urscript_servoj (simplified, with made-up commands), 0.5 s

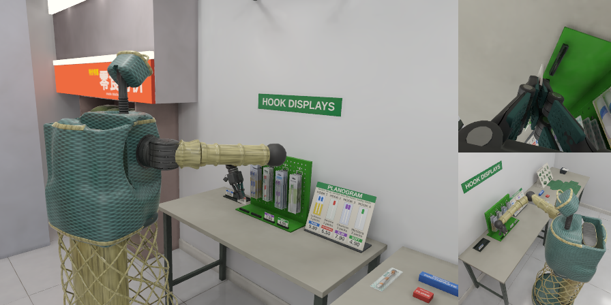R joints 87 46 76 107 77 100 -11, 683 -275 118, -10 -41 -91, 96 -29 3, 2. Torso joints 694. Base. Camera -1027 -1177 798, 85 49 -21, 50 -86 2
servoj([1.5188, 0.8034, 1.3314, 1.8644, 1.3435, 1.7425, -0.1850])
rq_move(250)
set_torso([0.694])
set_base([0.000, 0.000, 0.0000])

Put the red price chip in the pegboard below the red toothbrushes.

servoj([1.5000, 0.9207, 1.2871, 1.8320, 1.2765, 1.6672, -0.3090])
rq_move(255)
